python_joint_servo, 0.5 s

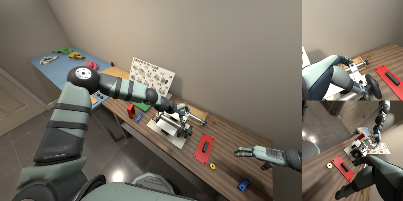R joints 119 106 79 118 84 -30 -136, 298 -391 186, 0 1 -100, 42 91 1, 81, tips 13 -9 104, 20 88 105, 5 89 105, -8 34 55. L joints 113 15 61 107 20 11 -11, 460 -121 205, -23 -52 -82, -92 40 0, 71, tips 13 3 105, 20 -80 105, 5 -81 105, -8 -36 47. Torso joints 816. Base. Camera 131 11 687, 65 12 -75, 18 -98 0
right.servo_j([2.074, 1.851, 1.384, 2.052, 1.465, -0.520, -2.371])
right.gripper.move(0.081)
right.move_thumb(0.013, -0.009, 0.104)
right.move_index(0.020, 0.088, 0.105)
right.move_middle(0.005, 0.089, 0.105)
right.move_ring(-0.008, 0.034, 0.055)
left.servo_j([1.968, 0.268, 1.067, 1.869, 0.348, 0.193, -0.184])
left.gripper.move(0.071)
left.move_thumb(0.013, 0.003, 0.105)
left.move_index(0.020, -0.080, 0.105)
left.move_middle(0.005, -0.081, 0.105)
left.move_ring(-0.008, -0.036, 0.047)
torso.move(0.816)
base.move(0.000, 0.000, 0.000)

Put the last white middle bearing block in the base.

right.servo_j([2.075, 1.852, 1.384, 2.053, 1.465, -0.520, -2.371])
left.servo_j([1.940, 0.239, 1.057, 1.833, 0.317, 0.170, -0.228])
left.gripper.move(0.055)
left.move_thumb(0.016, -0.030, 0.105)
left.move_index(0.019, -0.059, 0.105)
left.move_middle(0.005, -0.062, 0.103)
